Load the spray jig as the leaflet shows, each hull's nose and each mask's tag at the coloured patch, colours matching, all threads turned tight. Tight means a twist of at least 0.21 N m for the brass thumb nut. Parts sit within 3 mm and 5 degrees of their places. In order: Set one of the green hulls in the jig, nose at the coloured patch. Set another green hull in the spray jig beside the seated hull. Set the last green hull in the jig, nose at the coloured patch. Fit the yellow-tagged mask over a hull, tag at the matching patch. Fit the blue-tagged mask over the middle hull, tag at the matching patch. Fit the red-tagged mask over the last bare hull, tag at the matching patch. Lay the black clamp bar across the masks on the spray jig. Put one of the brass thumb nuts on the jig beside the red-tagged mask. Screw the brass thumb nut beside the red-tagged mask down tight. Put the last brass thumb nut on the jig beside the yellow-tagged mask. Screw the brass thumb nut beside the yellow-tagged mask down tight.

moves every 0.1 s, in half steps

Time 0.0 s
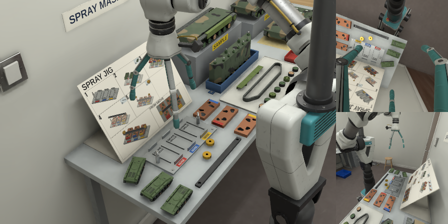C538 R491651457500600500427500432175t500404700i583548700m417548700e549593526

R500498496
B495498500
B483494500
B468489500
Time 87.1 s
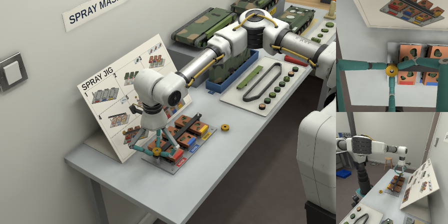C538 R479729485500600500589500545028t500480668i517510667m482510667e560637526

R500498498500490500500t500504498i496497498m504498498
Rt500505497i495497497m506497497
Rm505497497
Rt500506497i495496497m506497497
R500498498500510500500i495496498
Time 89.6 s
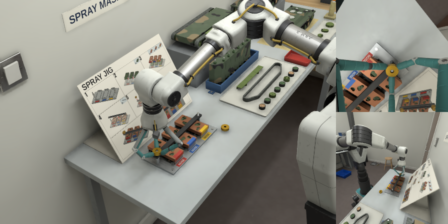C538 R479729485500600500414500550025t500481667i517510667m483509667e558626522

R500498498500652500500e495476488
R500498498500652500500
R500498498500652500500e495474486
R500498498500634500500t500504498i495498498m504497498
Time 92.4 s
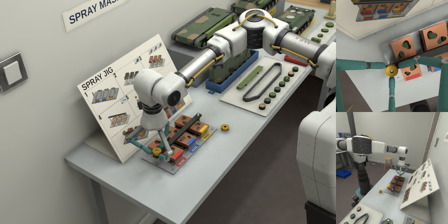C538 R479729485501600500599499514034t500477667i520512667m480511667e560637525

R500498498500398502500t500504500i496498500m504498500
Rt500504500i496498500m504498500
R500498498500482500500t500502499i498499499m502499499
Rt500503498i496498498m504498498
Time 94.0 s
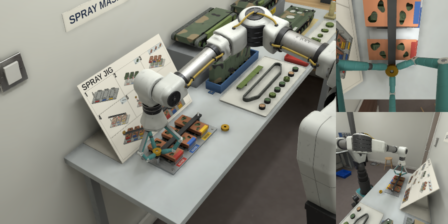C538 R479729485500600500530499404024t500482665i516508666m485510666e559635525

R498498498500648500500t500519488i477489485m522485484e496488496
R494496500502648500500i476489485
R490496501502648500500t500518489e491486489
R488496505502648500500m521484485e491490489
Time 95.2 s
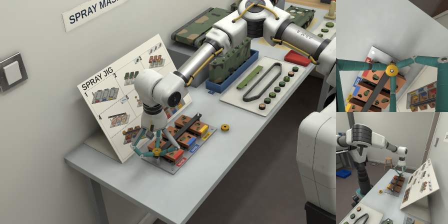C538 R479730486499600500427499568024t500482665i519506666m488511666e559625522

R514496507500644500500i472494485m517482485e502474494
R514496503498636500500e500478494
R514496501498622500500i470495484m515481485e499480492
R514496501498610498500e499482492
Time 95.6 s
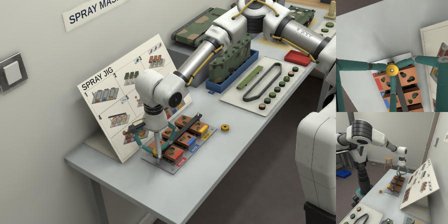C538 R480730486500600501495499600024t500482665i520506666m488511666e558621520

R514496499498598500500e499482492
R514496497498586500500
R514496499498566500500i468498484m514478485
R512496499498540500500
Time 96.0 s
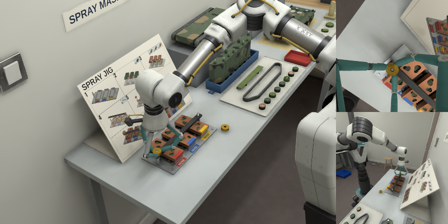C538 R480729485500600501540500592025t500482665i523503666m491513665e558618519

Ri465501483m512476485
hold
Rt500518490i464503483m511474485
hold
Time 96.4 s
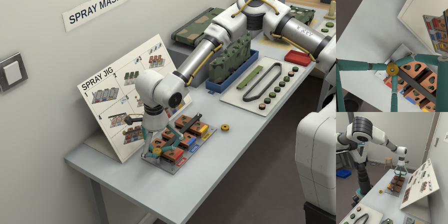C538 R480729485500600501543500590025t500482665i522503666m490513666e558617518

Rt500514492i472499486m512482488
Rt500505498i490499497m504493497
Rt500499500i500500501m500501500
Ri500501500m498501500
Rt500499499i500502500m497502500
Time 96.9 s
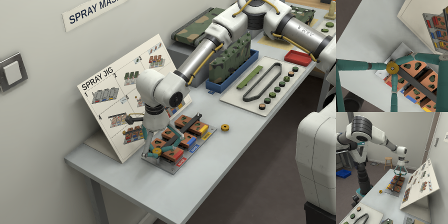C538 R481729485500600500544500590029t500479666i526502667m491513665e558617518

Rt500499499i500502499m497502500
Rt500495500i502505500m493503501
Rt500492501i502507500m489502502
Rt500492501i500510500m489501501
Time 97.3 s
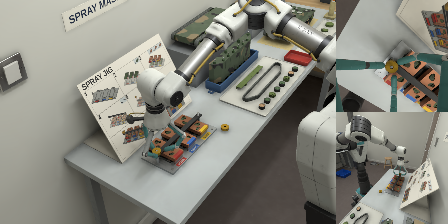C538 R482729485500600500545500589039t500474666i527507667m483516666e558617519

Rt500498501i498507500m493499501
Rt500501501
Ri498501501
Rm499499500
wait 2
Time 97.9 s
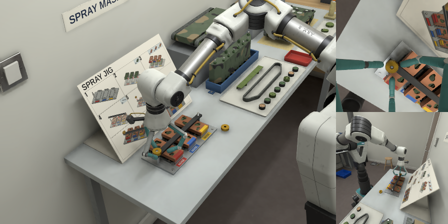C538 R482729485500600500545500589044t500472667i525514668m476514667e558617519

R500490498
R502482498502498500500
R506480502502488500500
R516484507500474500500
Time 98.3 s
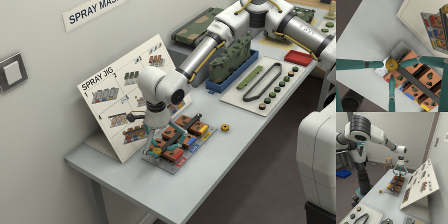C538 R482727486500600500541500591044t500472667i525514668m476514667e559616519

R531490518500446500500
R548494529500418500500e547506543
R564498538500390500500e559506552
R573498547500370500500e570510557
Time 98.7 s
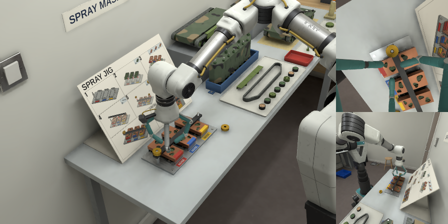C538 R490726491499600500492500600044t500472667i525514668m476514667e566616525

R579500549500360498500e576516559
R579498551500358498500e578516555
R579498549500356500500e583514552
R579498549500356500500e587510548
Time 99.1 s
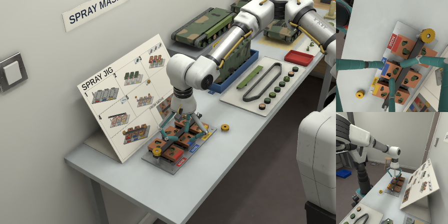C538 R504726501499600500420500560044t500472667i525514668m476514667e580618536

R579498551500356500500e589510544
R581498552502356498500
R581498550502356498500
R579498549502356498500e592514532
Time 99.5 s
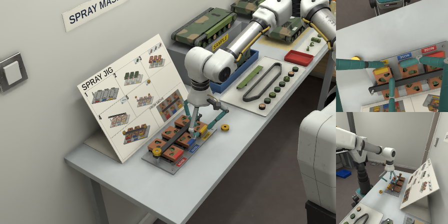C538 R518726510499600500402499479044t500472667i525514668m475514667e595620543

R579498551500356500500e594512526
R579498551500358500500e593510520
R577500549500360500500e589512516
R573506545502366498500e585516514
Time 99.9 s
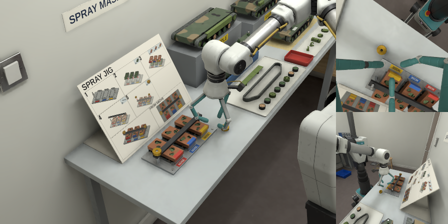C538 R531727520499600499450499413044t500472667i525514668m476514667e612622547

R564520538502384498500e569522511
R550532529502408498500e553526510
R531534518500440500500e534524506
R515528509500468500500
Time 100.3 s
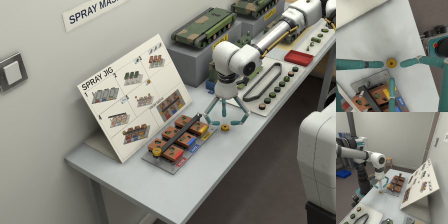C538 R539732525500600499500499400044t500472667i525514668m476514667e621626549

R504514502500486500500
hold
hold
hold
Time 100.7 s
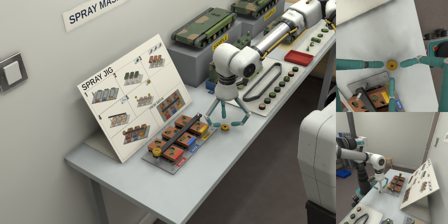C538 R540733525500600499503499400044t500472667i525514668m475514667e622627549

hold
R500508496
R500520498502500500500
R502530498
R500532498t500503500i497498500m502499500
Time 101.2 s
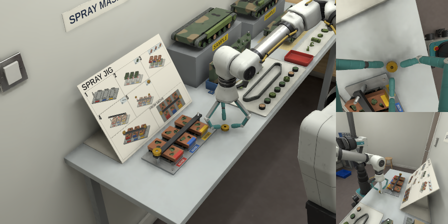C538 R540736525500600500503500400044t500472667i525514668m475514667e621628549

R500526496t500508500i492496500m507496500
R500520496t500505500i497498499m503499500
R500510498t500503499i496498498m504498499
Rt500502500i498499500m502499500
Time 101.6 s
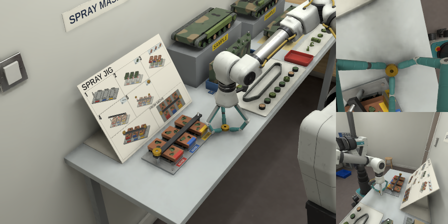C538 R540741525500600500503500400033t500478667i519511667m480512667e620631550

Rt500505500i496498500m504498500
Ri497498501m504498501
Rt500501500i500499500m500499500
Rt500502498i496497498m504497498
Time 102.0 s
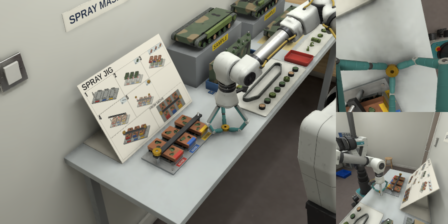C538 R540741525500600500503500400027t500481668i517510668m483511668e620631550

Rt500506496i492495495m507495495
Rt500508495i490495494m509495494
Rt500507496i491495495m509495495
Rm508495496
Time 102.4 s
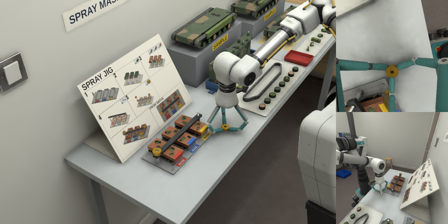C538 R540741525500600500503500400024t500482666i516509666m484510666e620631550

R500492498
R500482498
R496464498500496500500
R490442499500486500500e502468494
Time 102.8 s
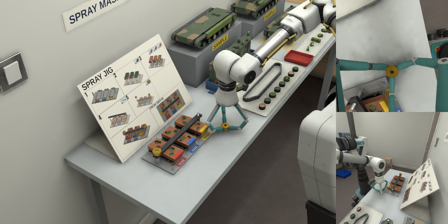C538 R540739525500600500504500400024t500482666i516509666m484510666e621630549

R478428505500464500500
R465426510500440500500
R453442515500414500500
R441462520500396500500e460488495
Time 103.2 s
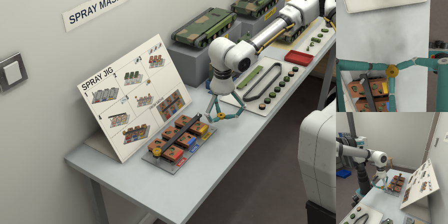C538 R535727527500600500534500406024t500482666i516509666m484510666e619624548

R434480522500384500500e446498494
R430490523502378500500e442502494
R434494522502380500500
R441498520502390500500
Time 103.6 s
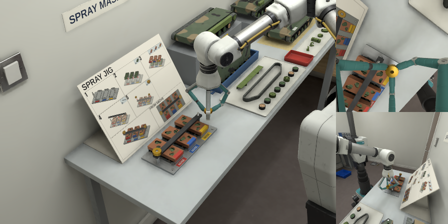C538 R523725531500600500586500450024t500482666i516509666m484510666e609624547

R451498517500410500500
R465496512500436502500
R480496505500460502500
Re496502500
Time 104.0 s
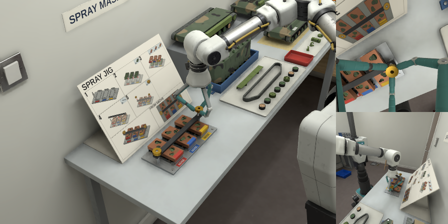C538 R516725534500600500600500491024t500482666i516509666m484510666e604626547

hold
R498498498
hold
hold
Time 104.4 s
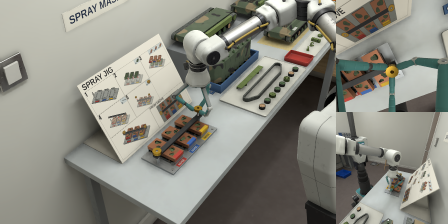C538 R516725534500600500600500495024t500482666i516509666m484510666e603626547

R500500496500486500500
R500500496500472500500
R500502496500464500500
R498504498502464500500
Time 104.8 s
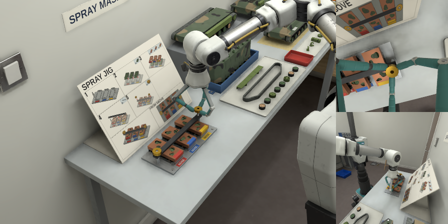C538 R516726534500600500600500510024t500482666i516509666m484510666e603627547

R498504498502476500500e496504500
R498506498
R500506498500496500500
R500506496
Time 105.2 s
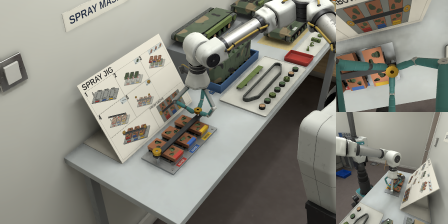C538 R516727534500600500598500518024t500482666i516509666m484510666e603627547

R500504498
hold
Rt500505498i491496496
hold
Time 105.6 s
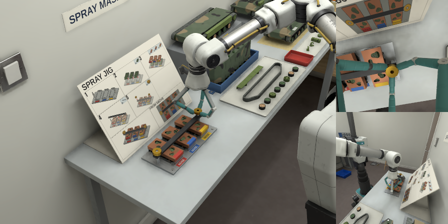C538 R516728534500600500598500518025t500482666i516510666m484510666e603628547

hold
R500504496500550500500
R500508496500600500500t500505498i493497497m507497497e498502500
R500508498500636500500t500504498e492496497
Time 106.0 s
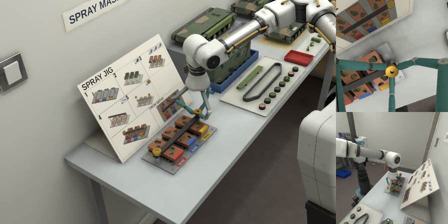C538 R516729534500600500599500483025t500482666i516510666m484510666e603628547

R500502498500648500500i494497497e496490498
R500500496500650500500t500504499m506496497
R500500498500652500500e496494498
R500500498500652498500t500503499
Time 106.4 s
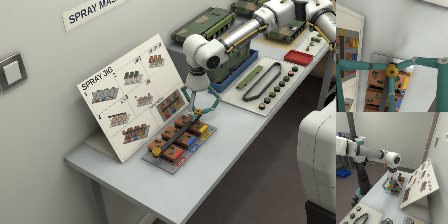C538 R516729534500600500549500413025t500482666i516509666m484510666e602626546

R500500498500652498500e492488495
R500500498500650500500
R500500498500650500500e492488495
R500500498500652500500
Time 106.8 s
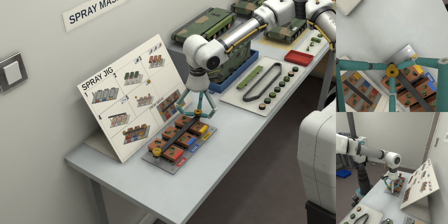C538 R516729534500600500463500407025t500481666i516509666m484510666e601624546

R498500498500652500500e494488496
R498500498500652500500i493498498m505496498
R500500498500652500500m504496498
R500500498500652500500i493499498e494484496
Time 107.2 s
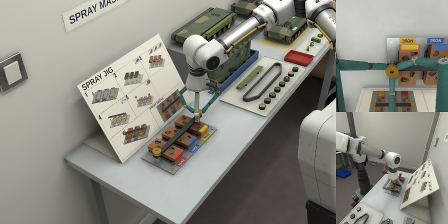C538 R516729534500600500404500472025t500481667i516509666m484510666e600622545

R500500498500652500500
R500500498500650500500e491478491
R500500498500650500500
R500498498500650500500e491480491
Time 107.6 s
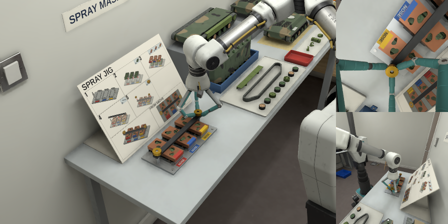C538 R516729534500600500418500557025t500481667i516510666m484509666e599618543

R500500498500652500500
R500500498500652500500
R500500498500652500500e500506502
R500500498500652500500
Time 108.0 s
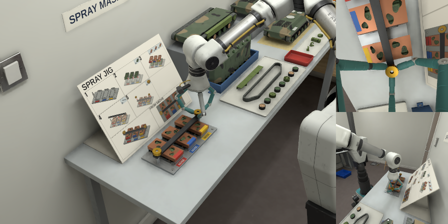C538 R516729534500600500494500600025t500481666i516510666m483509666e598616542

R500500498500636500500t500503499i496498499m504498499
R500498498500552500500t500501500i499499500m502499500
R500498498500456500500t500499500i501500500m499500500e504510504
R500500498500386500500t500498500i501501500m499500500
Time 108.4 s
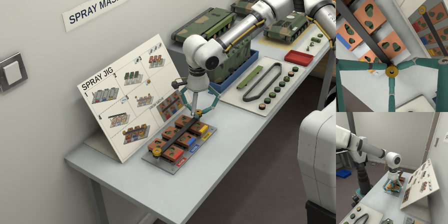C538 R516729534500600500515500599027t500480667i517510667m482510667e598616543

R500500498500356500500t500498500i502501500m499501500e509522509
R500498498500350500500t500498500i502501500m499502500
R500496498500348502500t500496500i504502500m496503500e511520509
R500496496500348500500t500496500i504502500
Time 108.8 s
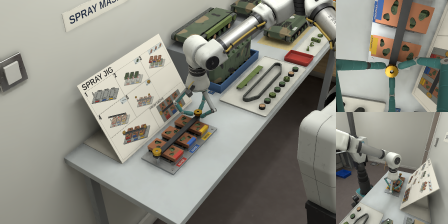C538 R516729534500600500433500574035t500476667i520512667m479512667e600620544

R500496496500348500500e506518506
R498496496500350500500i502501501m499501501
R500496498500350500500m499500501e508518507
R500496498500348500500t500499501
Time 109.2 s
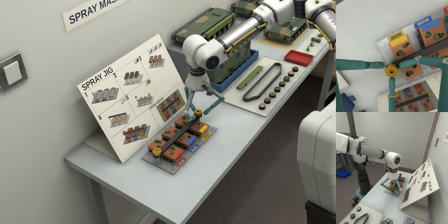C538 R516729534500600500400500494039t500474667i522513668m477513668e601623545

R500498498500348500500e502516504
R500498498500348500500
R498496498500350500500e502508502
R500496496500350500500
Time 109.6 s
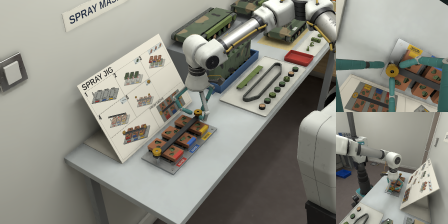C538 R516729534500600500443500418040t500473668i522514668m477513668e601625546

R500496496500350500500e502510502
R500498496500348500500
R500498498500348502500e508514505
R500498498500348502500
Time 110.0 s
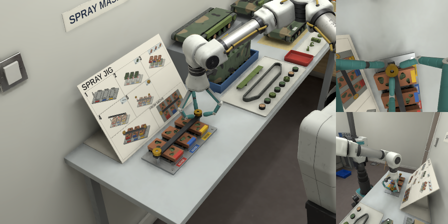C538 R516729534500600500529499404040t500473668i522514668m477513668e602627546

R500496498500350500500e504508502
R500496498502350500500
R500496498502350500500t500503500i498498500m503499500
R500498496500348500500t500505500i496497500m505498500e508514505
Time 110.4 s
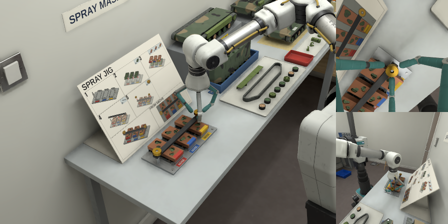C538 R516729534500600500593500462037t500475668i522513668m479512668e603629547

R500498498500356500500t500505500i496497500
R500498496500398500500t500505500i496497500m504497500e504506502
Rt500502499i498499499m501499499
R500496498500482500500t500504498i495498498m505497498
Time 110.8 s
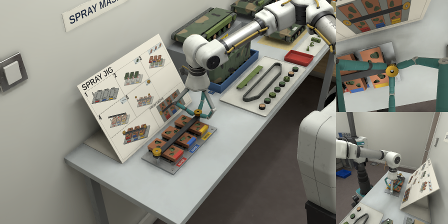C538 R516729534500600500599500517028t500480668i518510667m482510667e603630547

Rt500505497i494497497m506497497
hold
Ri497497498
R500496498500528500500t500503499
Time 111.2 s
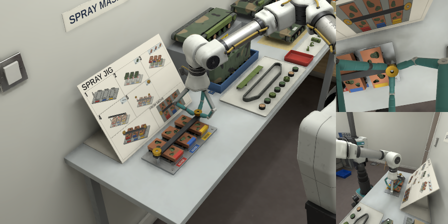C538 R516729534500600500598500517025t500481667i516510667m483510667e603630547

R500496498500576500500e498494498
R500496498500618500500i496498498m504497498
R500496498500640500500e496492498
R498498498500648500500
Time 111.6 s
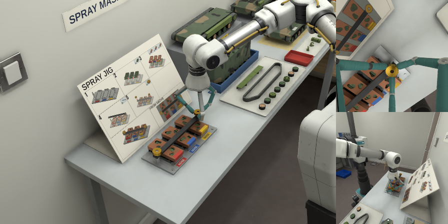C538 R516729534500600500588500453025t500481667i517509667m484510667e603629547

R498498498500652500500t500504498i495498498m505496498e494492498
R500496498502652500500i494497497m506496497
R500496498502652500500t500505498e498490498
R500498498500650500500
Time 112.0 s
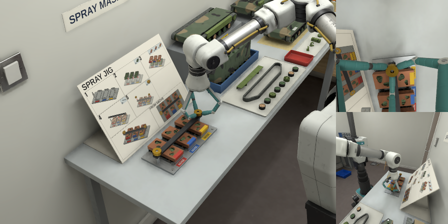C538 R516729534500600500518500402025t500482667i517509667m484510667e602627546

R500498498500652500500e498492498
R500496496500652500500t500504498e494486496
R500496496500652500500
R500498496500650500500e492488495
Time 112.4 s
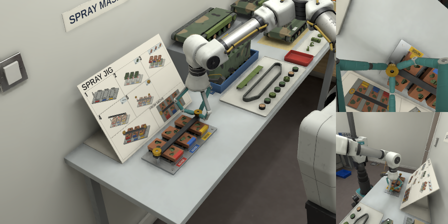C538 R516729534500600500434500425025t500482667i517509667m484510667e602625546

R500498498498650500500
R500498498500652500500e494486496
R498496498500652500500
R498496498500652500500e494488496
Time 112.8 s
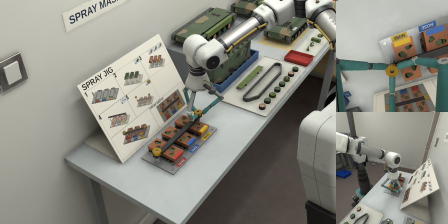C538 R516729534500600500400500505025t500481667i517509667m484510667e601622545

R500498498500650500500
R500496498500652500500e494484496
R500498496500652500500
R498498498500652500500e490484493
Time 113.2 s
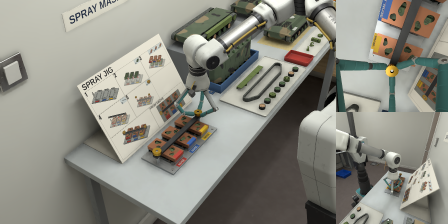C538 R516729534500600500442500581025t500481667i517509667m484510667e600620544

R498498498500650500500
R498496498500650500500e491480491
R500498498500652500500
R500496498500598500500t500502499i497499499m503498499
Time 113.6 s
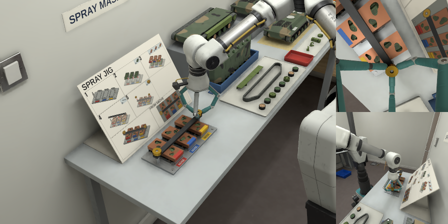C538 R516729534500600500526500597025t500481667i516509667m484510667e599616543

R500496498500502500500t500499500i500499500m501500500e500500500
R500496498500416500500i501500500m499500500e504510504
R500498498500368500500t500498500i502501500m499501500
R500498496500354500500t500498500m499501500
